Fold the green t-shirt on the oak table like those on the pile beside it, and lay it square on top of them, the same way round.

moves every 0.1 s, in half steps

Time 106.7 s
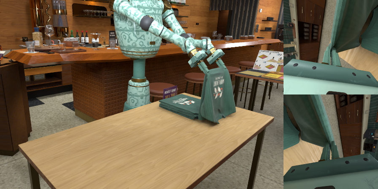C516 R599562590550569448548428450006e507491618 L641561631550569448452572550005e585520725

R478518523501500501500e488502489 L479516525503500503500
R479520522503500503500 L479518522
R482520519503500503500 L482520519501500501500
R481520517502500504500 L482520519503500503500
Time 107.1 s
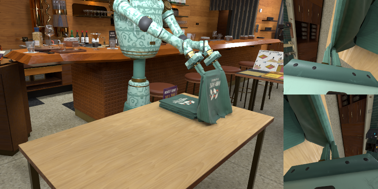C516 R596566595549571449549429449006e505492616 L637566635549571449451571551005e583523730

R481520517502500504500 L483518517503500503500
R483518517 L483520517503500503500
R485518516501500501500 L483520517
R485520516503500503500 L485518516503500503500
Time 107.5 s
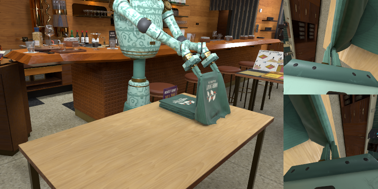C516 R592570598548572450550431448006e503494616 L634570639548572450450569552005e582525733

R486520514 L486518514
R488518513501500501500 L488518513
R486516512501500501500 L488518513501500501500
R488514510501500501500 L489514512
